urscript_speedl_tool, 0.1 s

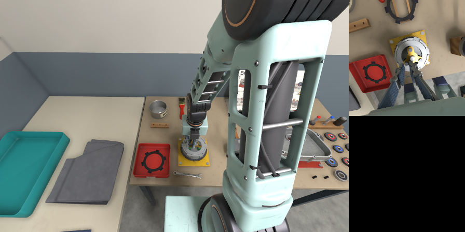R 76 631 347, 0 100 0, 100 0 -1, 16. Base. Camera 752, 0 77 63, 100 0 0

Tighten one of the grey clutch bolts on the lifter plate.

speedl(in_tool([0.000, 0.000, 0.000, 0.00, 0.01, 0.26]), a=5)
rq_move(240)
set_base([0.000, 0.000, 0.00])
